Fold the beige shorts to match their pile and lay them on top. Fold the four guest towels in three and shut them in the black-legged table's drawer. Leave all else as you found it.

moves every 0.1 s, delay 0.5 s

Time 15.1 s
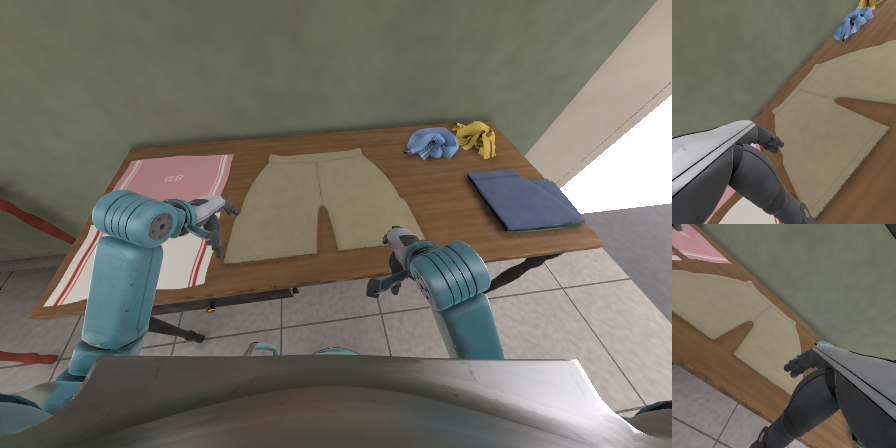C555 R531617305500600500500500600096t515488623i521606624m504606625e567615238 L435615324500600500500500400096t515512623i521394624m504394625e411608246 E500556

hold
E509498
E531493
E563485
E595477
E622470
E639466
E644465
E636468
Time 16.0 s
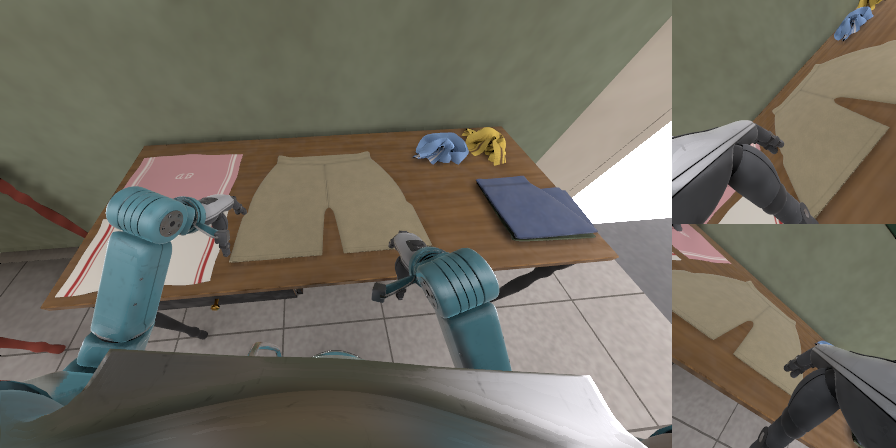C554 R539618301500600500511500599096t515488623i521606624m504606625e567615230 L445615331500600500489500401096t515512623i521394624m504394625e413608255 E507554

E615472
E585480
E550488
hold
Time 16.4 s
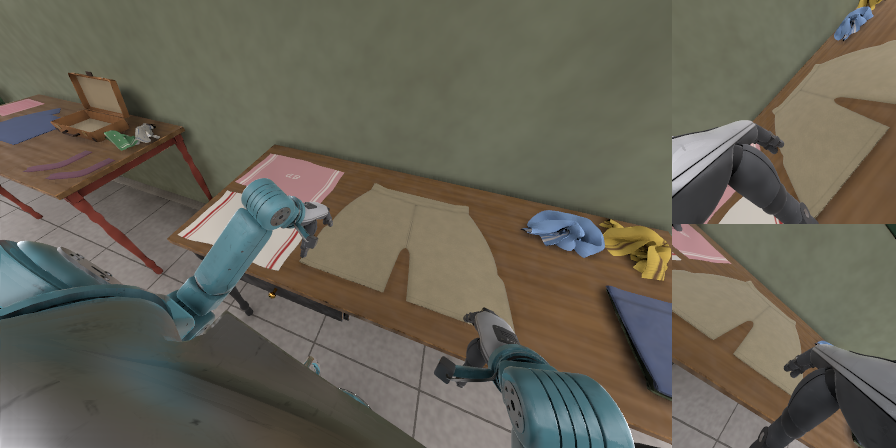C546 R569620269500600500562500578096t515488623i521606624m504606625e554617194 L505618344500600500438500422096t515512623i521394624m504394625e437611298 E539546

hold
hold
hold
hold
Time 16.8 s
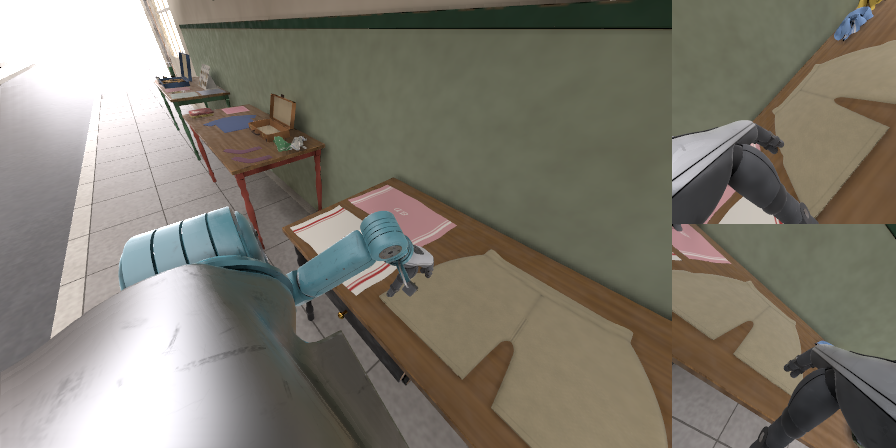C540 R578622238500600500589500545096t515488623i521606624m504606625e533619175 L551619332500600500411500454096t515512623i521394624m504394625e470612317 E563540

hold
E498500
E486500
E465500
E438500
E410500
E385500
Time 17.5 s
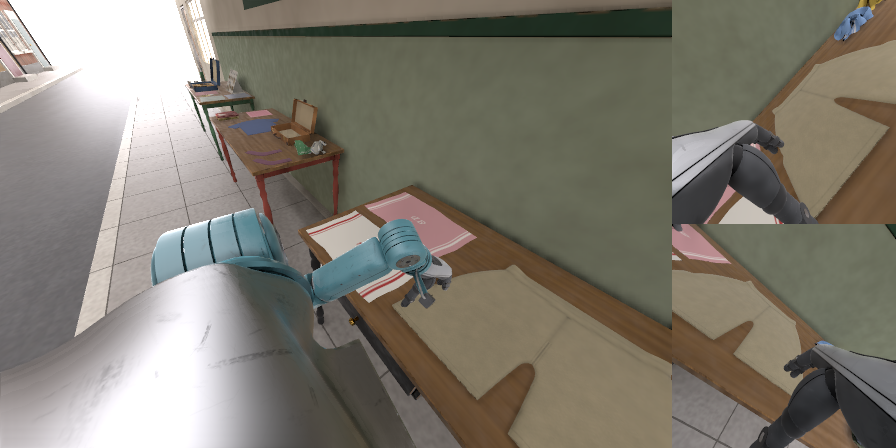C540 R578622235500600500590500543096t515488623i521606624m504606625e531619174 L553620330500600500410500457096t515512623i521394624m504394625e472612318 E565540

E363500
E347500
E336500
E330500
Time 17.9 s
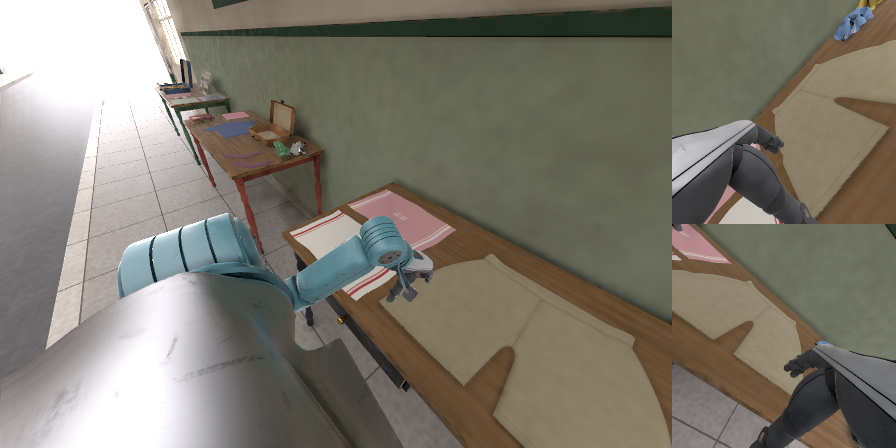C540 R576622248500600500582500558096t515488623i521606624m504606625e541619180 L536620338500600500418500442096t515512623i521394624m504394625e458612312 E555540

E331500
E338500
E352500
E371500
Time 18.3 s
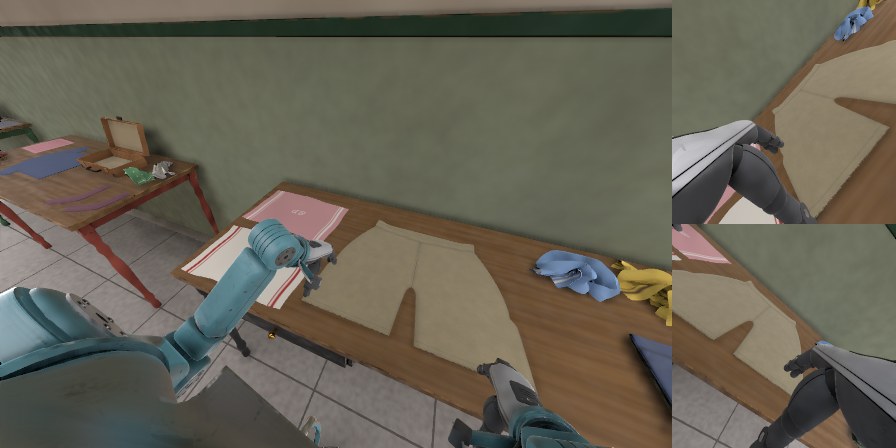C540 R554622288500600500535500594096t515488623i521606624m504606625e564619211 L471620339500600500465500406096t515512623i521394624m504394625e421612274 E521540

E394500
E421500
E451500
hold
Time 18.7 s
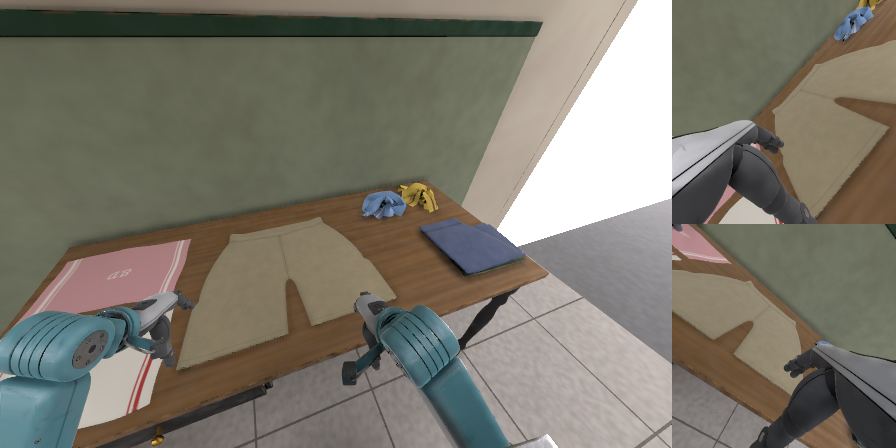C540 R504622309500600500464500593096t515488623i521606624m504606625e562619258 L407620292500600500537500407096t515512623i521394624m504394625e413612210 E479540

hold
hold
hold
hold
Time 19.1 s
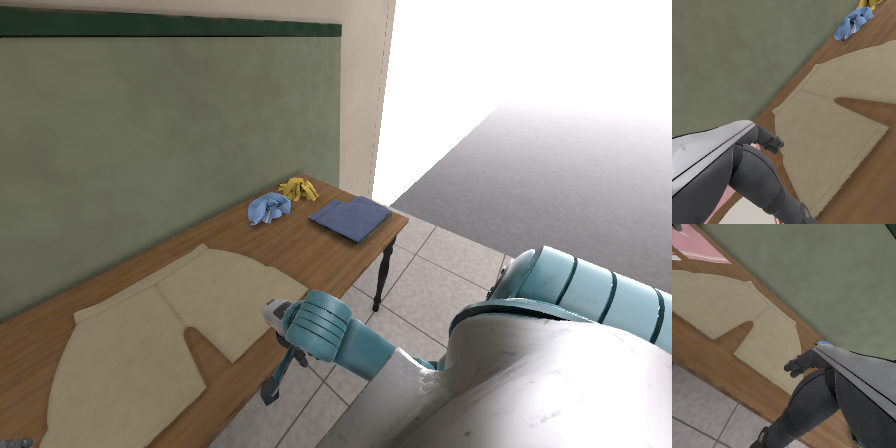C540 R470622302500600500427500568096t515488623i521606624m504606625e544619282 L391620245500600500574500432096t515512623i521394624m504394625e432612173 E453540

hold
hold
E510503
E533509
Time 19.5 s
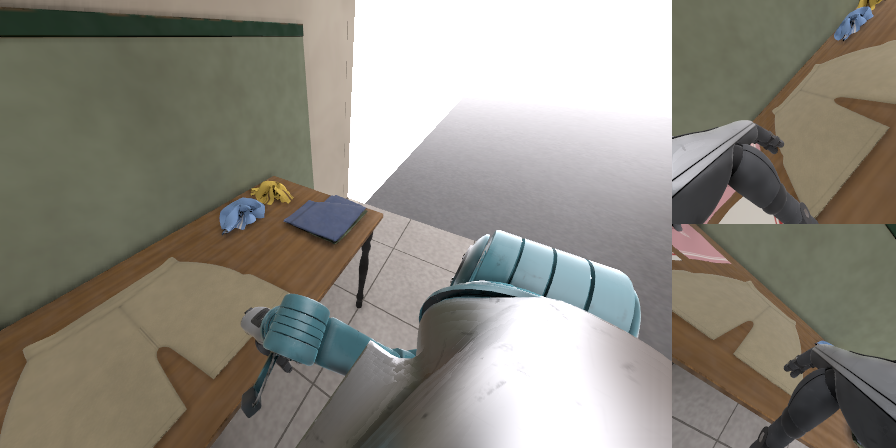C540 R466622300500600500423500564096t515488623i521606624m504606625e541619285 L390620239500600500577500436096t515512623i521394624m504394625e436612170 E450540

E565518
E597527
E624534
E640539
E643540
E635537
E614532
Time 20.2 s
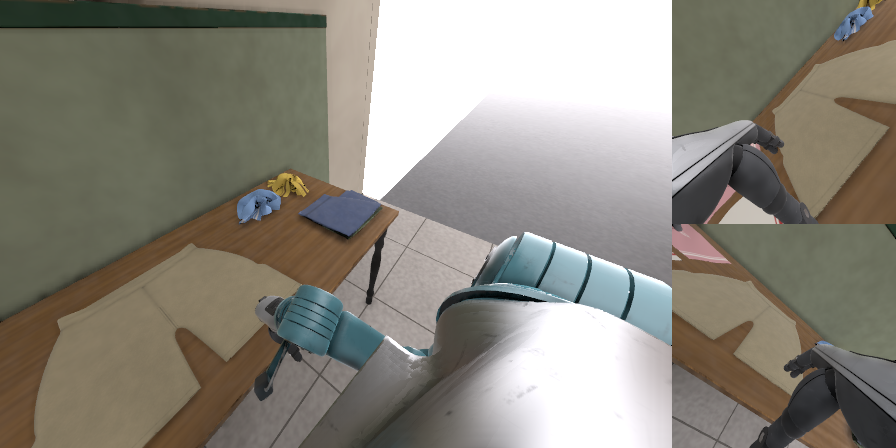C543 R478621306500600500435500576096t515488623i521606624m504606625e549618277 L393619257500600500565500424096t515512623i521394624m504394625e426612182 E460543

E584523
E549514
hold
hold
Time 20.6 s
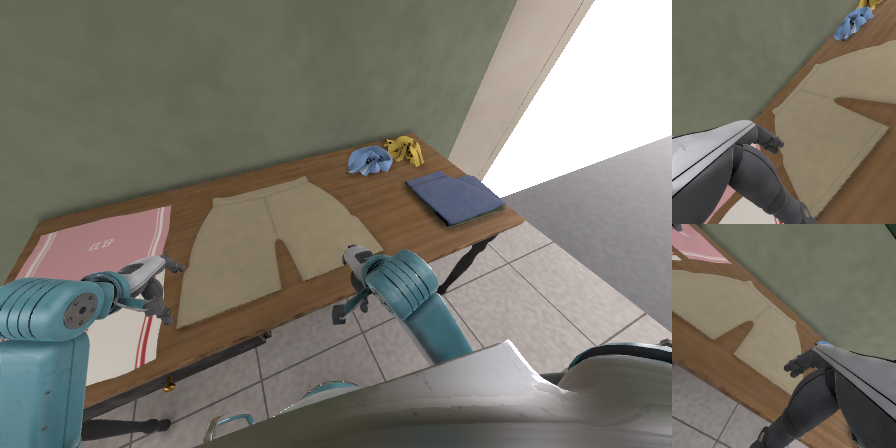C552 R523618308500600500488500599096t515488623i521606624m504606625e566616244 L425616315500600500512500401096t515512623i521394624m504394625e410609234 E494552

hold
hold
hold
hold
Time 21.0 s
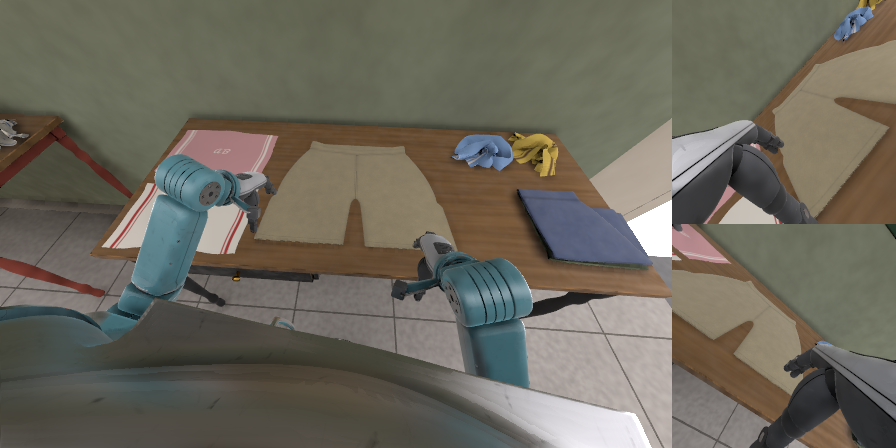C558 R547617297500600500524500597096t515488623i521606624m504606625e566614222 L458614338500600500477500403096t515512623i521394624m504394625e416607267 E514558

B501501499
B506507493
B514516484
B523527474
B532536465
B537541459
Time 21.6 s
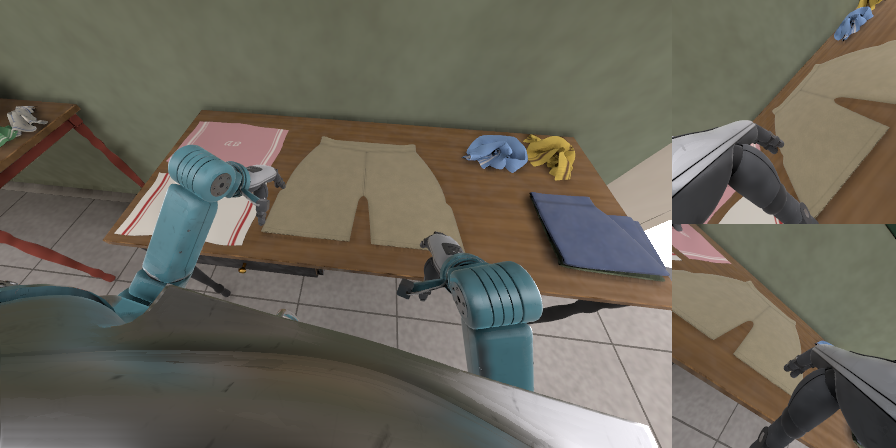C558 R548617296500600500525500597096t515488623i521606624m504606625e565614222 L460614339500600500475500403096t515512623i521394624m504394625e417607269 E515558

B540543456
B539543456
B536540459
B530533466
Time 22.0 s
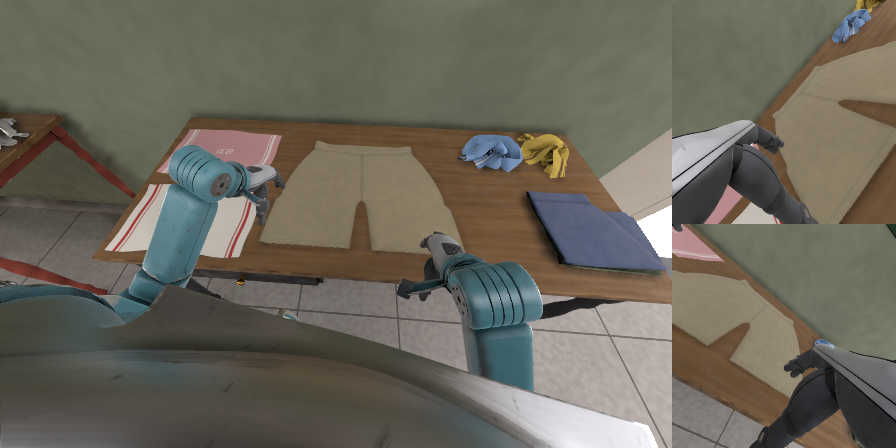C558 R548617296500600500525500597096t515488623i521606624m504606625e565614222 L460614339500600500475500403096t515512623i521394624m504394625e417607269 E515558

B523525474
B514515484
hold
hold
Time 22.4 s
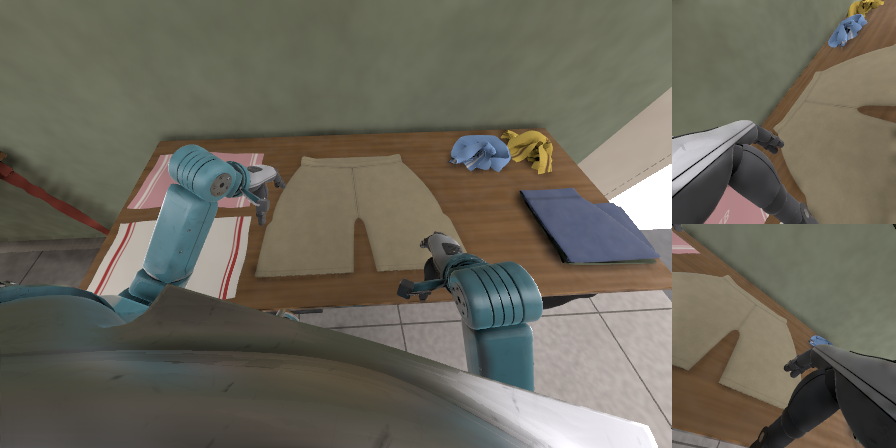C558 R548617296500600500525500597096t515488623i521606624m504606625e566614221 L460615338500600500475500403096t515512623i521394624m504394625e417607268 E515558

B500500500
B497506501
B490517504
B480529508
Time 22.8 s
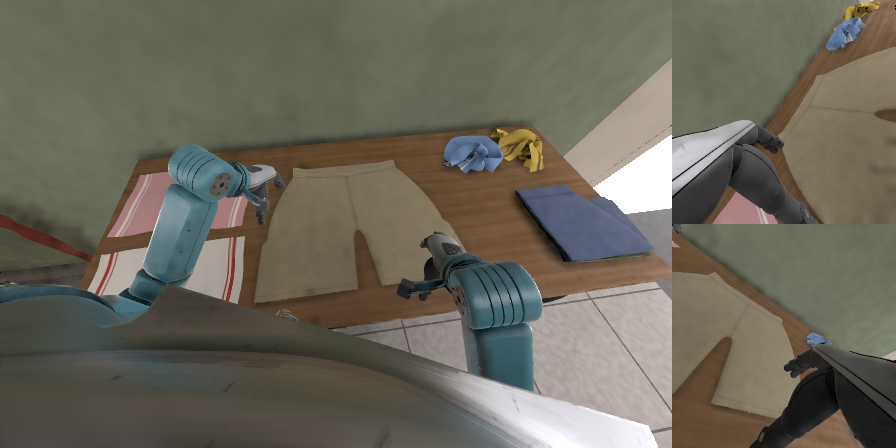C558 R548617296500600500525500597096t515488623i521606624m504606625e566614221 L460615338500600500475500403096t515512623i521394624m504394625e417607268 E515558

B473538511
B470541512
B472538511
B478530509
